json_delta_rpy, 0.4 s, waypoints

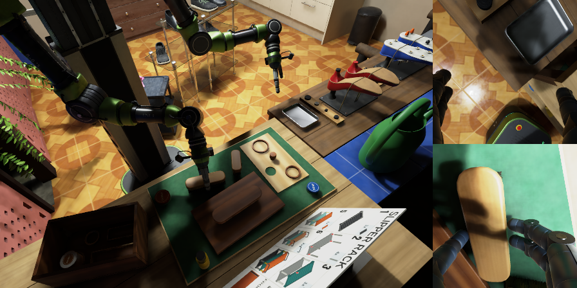R 494 1 44, 7 -4 -100, -85 52 -8, 50, tips 0 -55 146, 12 12 145, -12 12 145. L 402 591 88, 31 2 -95, 52 -84 15, 126, tips 0 75 145, 12 -74 147, -12 -74 147. Base. Camera 899 -265 780, -50 42 -76, 71 70 -8

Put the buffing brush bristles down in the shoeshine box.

{"right": {"position": {"x": 0.2, "y": 0.1, "z": 0.0}, "rotation": {"roll": -0.4, "pitch": -0.7, "yaw": -0.5}, "grip": 0.22, "thumb": {"thumb_x": 0.0, "thumb_y": 7.8, "thumb_z": -1.0}, "index": {"index_x": 0.0, "index_y": -13.3, "index_z": -4.6}, "middle": {"middle_x": 0.0, "middle_y": -12.7, "middle_z": -3.7}}, "left": {"position": {"x": 0.0, "y": -0.7, "z": 0.4}, "rotation": {"roll": 0.0, "pitch": -0.1, "yaw": 0.0}}, "base": {"forward": 0.4, "left": 0.1, "turn_left": 0.0}}
